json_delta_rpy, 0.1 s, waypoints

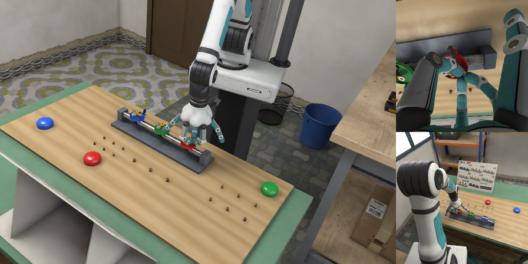R 486 9 89, 0 0 -100, 97 23 0, 7, tips 0 -10 132, 94 -31 143, 7 10 133, -7 9 133, -101 -33 139. Base. Camera 1396 268 812, -78 -21 -58, -34 93 12

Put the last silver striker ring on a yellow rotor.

{"arm": {"position": {"x": -0.2, "y": 0.6, "z": 0.0}, "grip": 0.00, "thumb": {"thumb_x": 0.0, "thumb_y": 3.0, "thumb_z": -2.2}, "index": {"index_x": 0.6, "index_y": -0.1, "index_z": -0.3}, "middle": {"middle_x": -2.1, "middle_y": -2.9, "middle_z": -2.0}, "ring": {"ring_x": 2.1, "ring_y": -2.9, "ring_z": -2.3}, "little": {"little_x": -0.4, "little_y": -0.4, "little_z": -0.6}}, "base": {"forward": -0.3, "left": 0.3, "turn_left": 0.0}}
